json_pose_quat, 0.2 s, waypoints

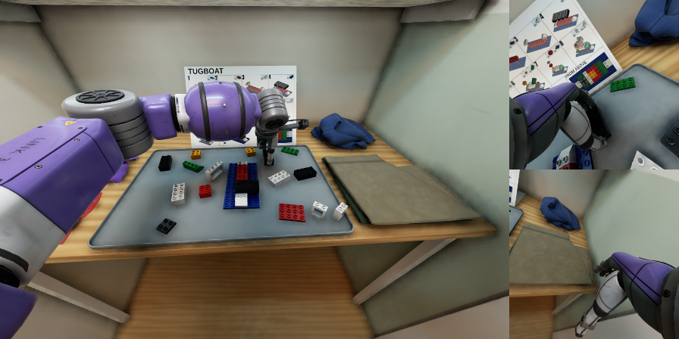R 513 -335 165, 0 0 -100, 99 -14 0, 96, tips 15 -12 123, 21 106 124, 4 106 125, -13 107 122. L 671 156 36, 0 0 -100, -92 -40 0, 58, tips 15 -11 124, 24 -85 125, 6 -85 125, -10 -41 65. Base. Head 21 39. Camera 204 30 369, 72 27 -63, 35 -94 0
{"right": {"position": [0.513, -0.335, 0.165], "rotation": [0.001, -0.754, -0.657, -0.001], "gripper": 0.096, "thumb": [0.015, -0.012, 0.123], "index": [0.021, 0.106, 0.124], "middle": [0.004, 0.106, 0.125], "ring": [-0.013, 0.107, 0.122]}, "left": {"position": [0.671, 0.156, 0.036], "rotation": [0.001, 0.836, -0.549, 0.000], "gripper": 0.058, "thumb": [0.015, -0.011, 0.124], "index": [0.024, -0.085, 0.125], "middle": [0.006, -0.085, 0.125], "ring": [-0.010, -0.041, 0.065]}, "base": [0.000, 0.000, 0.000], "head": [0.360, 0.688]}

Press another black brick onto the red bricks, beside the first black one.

{"right": {"position": [0.514, -0.335, 0.166]}, "left": {"position": [0.653, 0.161, 0.049], "rotation": [0.001, 0.777, -0.630, 0.000], "gripper": 0.043, "thumb": [0.018, -0.054, 0.112], "index": [0.023, -0.063, 0.122], "middle": [0.006, -0.063, 0.120], "ring": [-0.010, -0.041, 0.062]}, "base": [0.001, 0.000, -0.001], "head": [0.357, 0.688]}
